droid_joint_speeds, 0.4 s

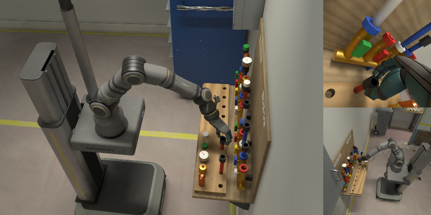R joints 11 30 20 105 -74 40 104, 555 -23 97, 5 -5 -100, 74 -66 7, 33, tips 13 17 105, 20 62 105, 5 62 105. Torso joints 452. Base. Camera 516 -925 1348, -15 64 -76, 99 15 -7

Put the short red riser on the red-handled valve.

[-0.01, 0.01, -0.01, 0.00, -0.02, -0.01, 0.02, 0.91, 0.000, 0.018, 0.000, 0.000, -0.017, 0.000, 0.000, -0.019, 0.000, 0.000, 0.000, 0.000, 0.000]
